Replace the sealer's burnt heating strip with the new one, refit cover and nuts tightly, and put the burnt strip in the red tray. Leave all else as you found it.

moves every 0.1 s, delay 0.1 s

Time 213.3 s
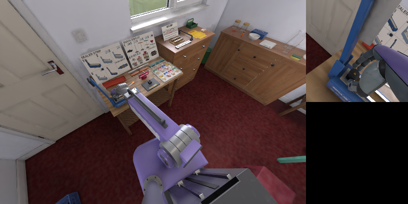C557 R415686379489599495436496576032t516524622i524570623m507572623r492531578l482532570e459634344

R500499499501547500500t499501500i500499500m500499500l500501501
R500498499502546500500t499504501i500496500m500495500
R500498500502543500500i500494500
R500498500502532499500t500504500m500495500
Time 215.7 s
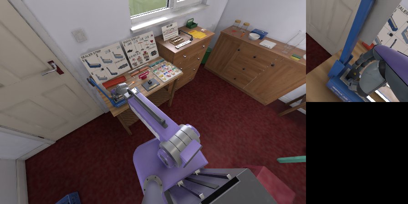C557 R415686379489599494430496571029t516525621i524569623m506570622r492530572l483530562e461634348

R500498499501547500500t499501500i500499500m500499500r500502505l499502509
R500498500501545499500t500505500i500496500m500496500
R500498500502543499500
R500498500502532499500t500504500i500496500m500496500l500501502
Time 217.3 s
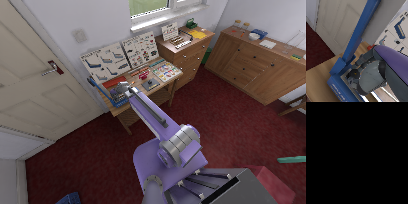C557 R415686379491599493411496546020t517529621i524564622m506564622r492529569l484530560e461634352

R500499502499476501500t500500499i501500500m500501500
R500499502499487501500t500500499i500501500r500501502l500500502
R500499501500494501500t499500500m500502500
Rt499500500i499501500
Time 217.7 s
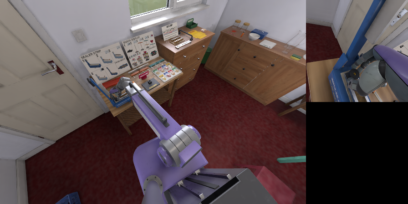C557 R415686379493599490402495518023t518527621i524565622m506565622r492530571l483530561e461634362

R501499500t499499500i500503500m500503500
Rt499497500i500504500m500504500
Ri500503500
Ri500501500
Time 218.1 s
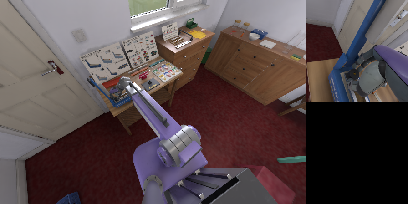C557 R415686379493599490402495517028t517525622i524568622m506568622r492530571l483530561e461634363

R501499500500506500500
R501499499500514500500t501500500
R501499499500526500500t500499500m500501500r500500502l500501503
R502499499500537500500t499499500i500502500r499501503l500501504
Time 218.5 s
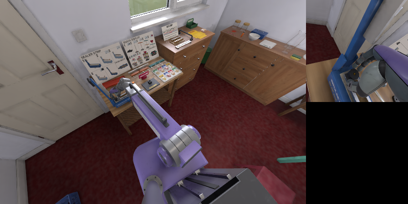C557 R415686379491599491407495536031t517524622i524568622m506570622r492530571l483530562e462634357

R502500498500545500500i500503500m500502500l500501504
R501499497500547500500t498500500r499501503
R500499498501547500500i500502501m500501501r500501503l500500503
R500499499501547499500i500503501m500501501r500500503l499502506
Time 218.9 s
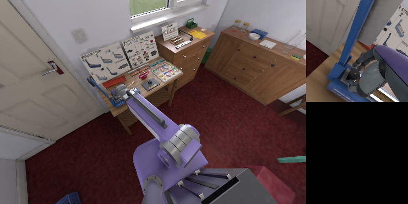C557 R415686379488599496440496580033t516523622i524571622m506572622r491531575l483531565e459634345

R500498499501546499500t499504500i500499500m500497500
R500498500502544499500t500505500i500495500m500495500r500500501
R501498500502534500500i500493500m500495500
R501499500502521500500t500504500m500496500
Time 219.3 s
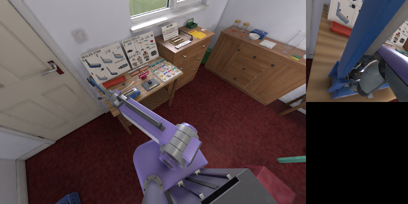C557 R415686379488599504497496600027t515527622i524569623m506569623r491531578l482532570e447634335

R501499500501505499500i500499500m500499500
R501499501500491499500t501511497i499496499m500496498r500499497l501499498
R501500501499476499500t502517494i499493498m500493497r500499496l501499496
R502500501499463500500t502514495i499495498m500494497r500499496l502499496
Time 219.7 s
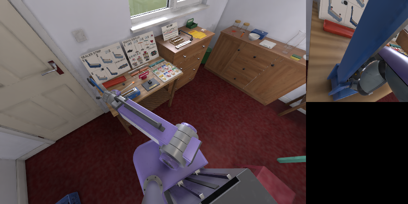C557 R415686379489599505499495600022t515529622i523565623m506566622r491531577l482532569e444634333

R502499501500457500500t501515495i499496499r500499496l502500496
R502499502500456501500t500518493i499494498m500492497r500499496l502500496
R501499502500455501500t499522491i499491497m500490496r500499496l501499496
R501498503500455501500r500499496l501499496
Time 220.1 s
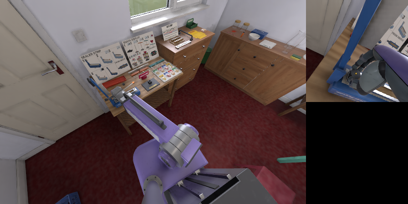C557 R415686379489599497444496583019t517531621i523564622m506565621r492530573l484531564e456634340

R501498503500455501500t499523491i499490498m499489496r500499496l500499496
R500498503500457502500t499521492i499491498m499490497
R500498503500464502500t499510497i499496499m500496499r500500499l501500500
R500498502500474502500t500500499i500501500m501501500r500501502l500500502
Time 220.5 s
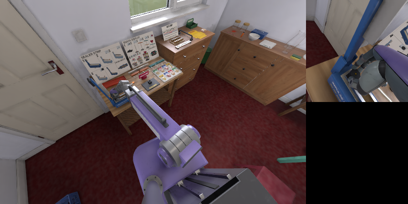C557 R415686379492599492407496536018t518530621i524563622m506564622r492529569l483530559e461634355

R501498502499490501500t499500500
R501499501499506501500t499500500i500501500m500502500
R501499501500524500500t498500500i500501500m500502500
R501499499500538500500t498500499i500502500m500503500
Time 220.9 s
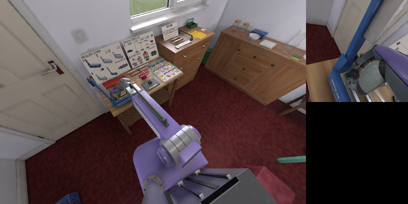C557 R415686379492599490405495530023t519528622i524565622m507566622r492530571l483530561e462634360

R501499499500545500500t499499499i500503500
R501499498500547500500
R500499498501547500500i500501500
R500499498501547500500t498498501i500504501m500502502r499502506l499501507
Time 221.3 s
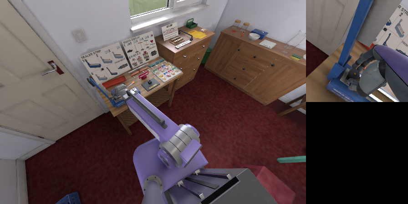C557 R415686379488599496440496580027t517526621i524568622m507568622r492530571l483530561e459634345

R500499499501546499500i500500501m500499501l499502510
R500498500502544499500i500499501m500497501l499502508
R500498500502534499500i500495500r500500502
R501498500501522499500t500507499i500497499m499497499r500499499
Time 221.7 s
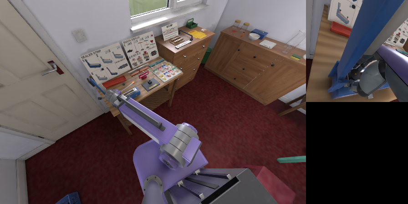C557 R415686379488599505501495600028t515524622i524567623m507566623r491532578l482532570e444634334

R501499500501505499500t500501500i500499500m500499500r500499500
R501500500500491499500t500504500i500499500m500499500
R501500501500476500500t501506499i500498500m500498500r500500499
R502500501499464500500t501512497i499494499m500494498r501499496l501499497
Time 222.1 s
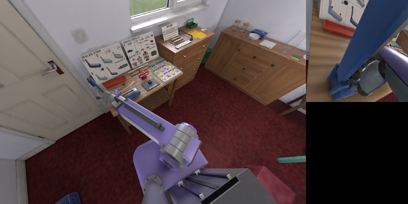C557 R415686379489599505498495600024t515526622i524566623m507566623r491531579l482532570e444634333

R502499500499457500500t501513496i499494498l502499496
R502499501500455501500m500494497r500499496
R501499502500455501500t499513496i499493498m499491497r500499496l502500496
R501498502500455501500t499513496i499492499r500499496l501499496
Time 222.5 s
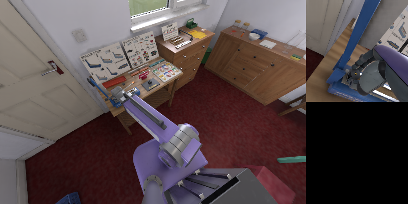C557 R415686379489599497443496582020t517529621i524564622m506565622r492530575l483531566e456634340

R501498502500456501500t499517494i499491498m500490497r500499496l501499496
R501498502500457502500m500491497
R501498502499464502500t499508498i499497499m500496499r500500499l500501500
R501498501499474501500t500499500i500501500m500501500r500501502l500501502
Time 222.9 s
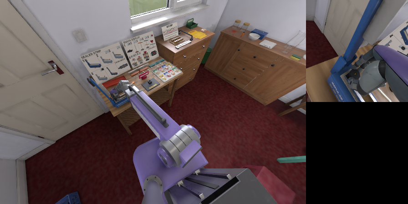C557 R415686379492599492407495536019t517529622i524563622m506563622r492529571l484530562e462634355

R501498501500485501500i500501500m500501500
R501498501500493501500t499499500i500501500m500501500
Rt499499500i500501500m500501500
R501499500t499498500i499502500m500503500
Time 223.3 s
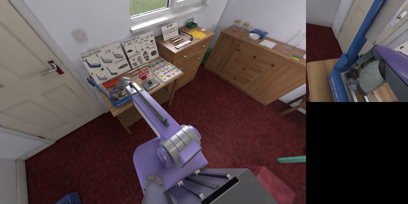C557 R415686379493599490402494518023t517527622i524565623m506565623r492530574l484531563e461634362

Rt499496500i499504500m500504500
hold
Rt499498500i500503500m500504500r500500501l500500502
Ri500503500r500500502l499500504
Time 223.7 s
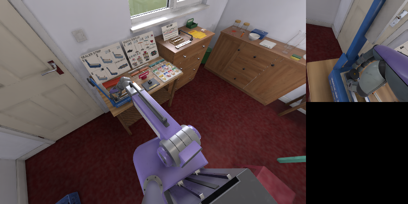C557 R415686379493599490402494518031t516523622i523569623m506569623r492530574l484531563e461634363

R501499500500504500500t499500500r500501503l499501506
R501499500500512500500m500501500l499501504
R501499499500523500500
R501499498500535500500r499500501l500501502
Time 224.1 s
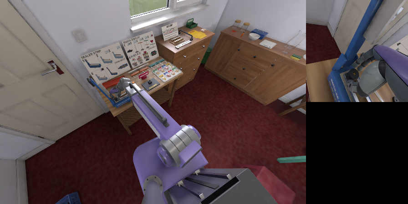C557 R415686379492599491404495528033t516523622i523571623m506571623r492531577l482532569e462634361

R502500498500544499500
R502499498500547499500i500501500
R501499498501547500500
R500499498501547500500l500500501
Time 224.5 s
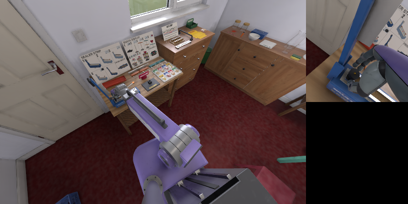C557 R415686379489599495437497578034t515523622i523572623m506572623r491531578l482532570e460634346

R499498499502546500500t500504500i500497500m500497500
R500498500502545500500t500505500m500495500
R500498500502537500500i500496500
R500499500501524499500t499504500i500496500m500496500
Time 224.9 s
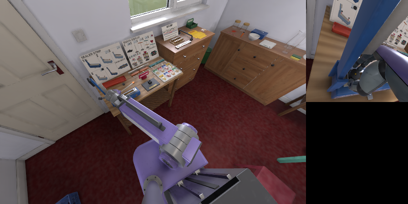C557 R415686379488599505500495600027t516527622i523569623m506567623r491531578l481532570e445634334

R501499500501508499500t499500500i500496500
R502499501500493499500t500503499i501500500m500499499
R502500501500479500500t501511496i500497499m500495498r501499496l501500498
R501500501500466500500t502518494i499495498m500493497l502499496
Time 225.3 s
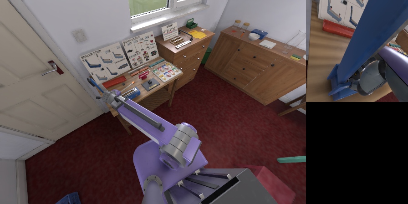C557 R415686379489599505500495600024t515527622i524566623m506566622r491531578l481532570e444634333

R502500500499458500500t502521493i499492498m500491497r500499496
R502499502500455500500t501522491i499492498m500490496r500499496l502500496
R501498502500455501500t500523491i499492498m500488495r500499496l502500496
R501498502500455501500t499523490i499491498m499487495r500499496
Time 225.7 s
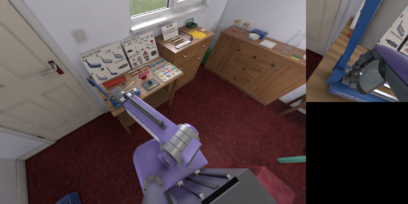C557 R415686379489599498446496584018t518531621i523564622m506564622r492530574l483531565e455634340

R501498503500455501500t499523491r500499496l501499496
R500498503500456502500t499521491i499492498m499488495r500499496l500499496
R500498503500462502500t499511496i499496499m500494498r500500499l500500499
R500498503499472501500t500501500i500501500m501501500r500501502l500501502
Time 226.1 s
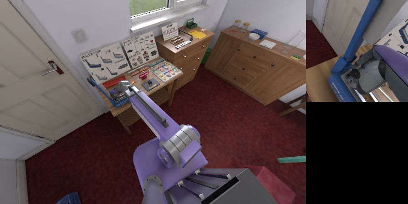C557 R415686379492599491406495533019t518530622i523563622m505563622r492529570l484530560e462634358

R501498502499487501500t499500500
R501498501500503501500i500501500m501502500
R501499500500521500500t498501499i500501500m500502500
R501500500500535500500t498500499i500501500m500502500
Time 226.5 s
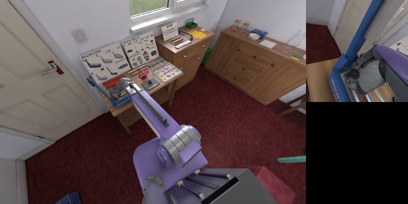C557 R415686379492599491404495528022t519528622i524565622m506565622r492530572l483531562e462634360

R501500499500544500500t498498499i500504500m500504500
R501499498500546500500t499498499
R500499498501547500500t500498500
R500499499501547500500r500500501l500500501
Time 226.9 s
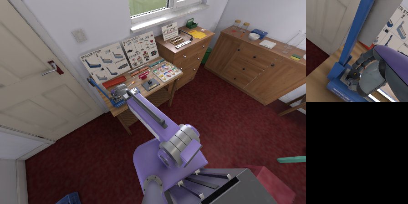C557 R415686379488599495437496577028t517526621i524568622m506569622r492530572l484531562e460634346

R500498499502547500500t498502501i500501501m500498501r499501506l499501509
R500498500502545499500t498504501i500499501m500497501
R500498500501536499500m500497501
R501498500501524499500t499504500i500496500m500497500
